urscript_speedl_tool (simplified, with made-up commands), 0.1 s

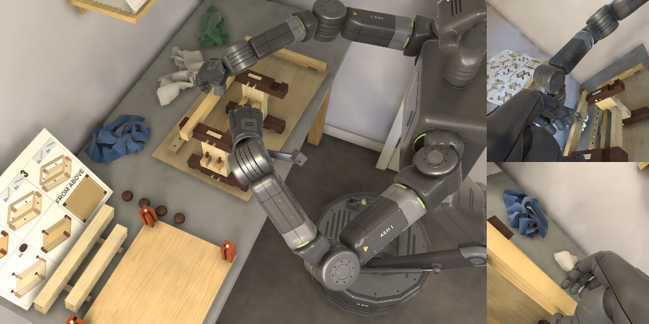R -120 974 911, 6 98 16, -90 -1 43, 33, tips 15 22 125, 21 71 126, 4 71 125, -13 71 121, -28 73 109. L -12 831 641, -13 90 42, -5 42 -91, 41, tips 15 -19 125, 21 -74 126, 5 -75 126, -13 -75 121, -27 -77 110. Base. Camera 1223, -3 83 55, 100 3 0

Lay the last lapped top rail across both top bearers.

right: speedl(in_tool([-0.106, -0.010, -0.071, 0.00, 0.00, 0.00]), a=5)
right: rq_move(167)
right: set_thumb([0.000, 0.000, 0.000])
right: set_index([0.000, 0.000, 0.000])
right: set_middle([0.000, 0.000, 0.000])
right: set_ring([0.000, 0.000, 0.000])
right: set_little([0.000, 0.000, 0.000])
left: speedl(in_tool([0.000, 0.000, 0.000, 0.00, 0.00, 0.00]), a=5)
left: rq_move(147)
left: set_thumb([0.000, 0.000, 0.000])
left: set_index([0.000, 0.000, 0.000])
left: set_middle([0.000, 0.000, 0.000])
left: set_ring([0.000, 0.000, 0.000])
left: set_little([0.000, 0.000, 0.000])
set_base([0.000, 0.000, 0.00])
